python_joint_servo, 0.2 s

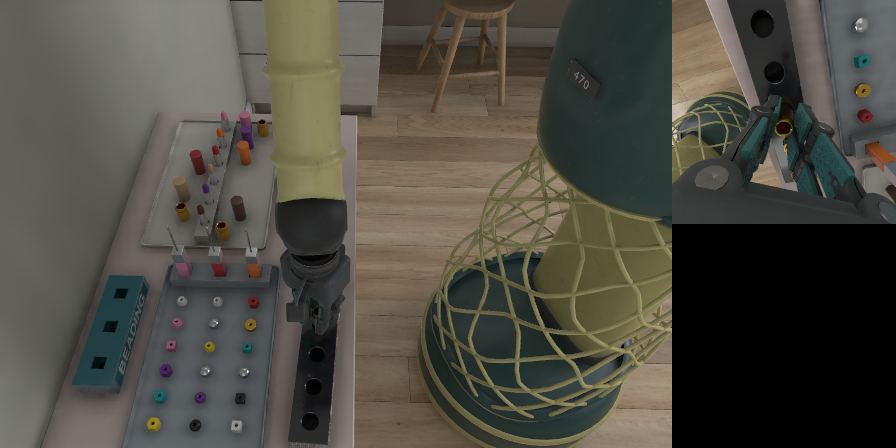R joints 124 -5 31 110 -53 -28 37, 612 72 78, -1 0 -100, 59 -81 0, 19. Torso joints 671. Camera 716 446 796, -20 -57 -79, -94 34 0
arm.servo_j([2.168, -0.096, 0.541, 1.916, -0.926, -0.493, 0.638])
arm.gripper.move(0.019)
torso.move(0.671)

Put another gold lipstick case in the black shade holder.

arm.servo_j([2.163, -0.099, 0.537, 1.914, -0.928, -0.489, 0.639])
arm.gripper.move(0.000)
